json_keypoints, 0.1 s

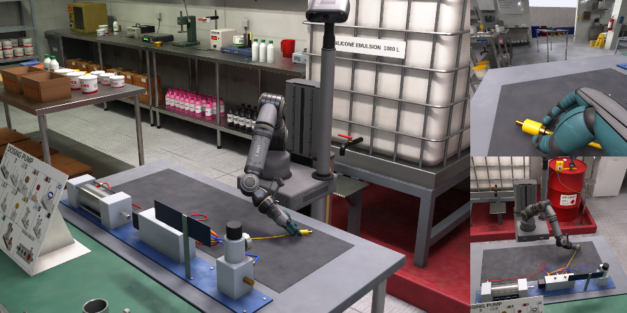R 375 389 895, -58 41 -71, 61 79 -4, 9, tips 13 24 104, 13 54 105, 5 37 62. Base. Camera 1543 1315 1696, -65 -68 -34, -72 70 -2
{"arm": {"points": [443.7, 339.7, 980.2, 365.8, 377.2, 895.8, 383.2, 400.0, 894.7], "thumb": [12.7, 23.8, 104.4], "index": [13.2, 53.6, 104.7], "middle": [5.1, 36.8, 62.2]}, "base": [0.0, 0.0, 0.000]}

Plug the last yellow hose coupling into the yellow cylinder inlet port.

{"arm": {"points": [443.8, 339.2, 978.0, 365.9, 376.7, 893.5, 383.4, 399.6, 892.5], "thumb": [12.8, 23.8, 104.4], "index": [13.1, 54.0, 104.8], "middle": [5.1, 36.7, 61.4]}}
